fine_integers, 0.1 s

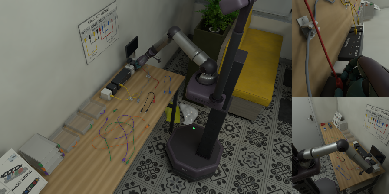R 693 -124 861, 66 3 -75, -2 100 2, 10, tips 18 29 107, 18 65 108, 6 44 74, -10 40 66, -21 39 60. Base. Camera -123 1251 2112, 32 -62 -72, -88 -47 0
69279,-12370,86098,-101,24195,361,1013,1777,2909,10656,1752,6475,10762,640,4369,7371,-1018,3998,6588,-2136,3903,5956,0,0,0

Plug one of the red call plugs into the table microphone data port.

68773,-12435,86095,-9,24299,598,1030,1800,2878,10647,1734,6457,10748,634,4399,7374,-1027,4034,6521,-2109,3908,5945,25,-6,0
